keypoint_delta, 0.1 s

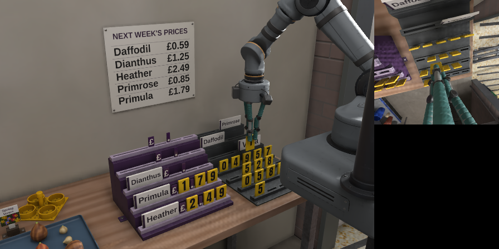R 215 467 1090, 0 100 0, 48 -1 88, 11. Base. Camera 623, -1 36 93, 100 2 0

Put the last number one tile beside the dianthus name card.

R454491474505499510494499489 B500500500
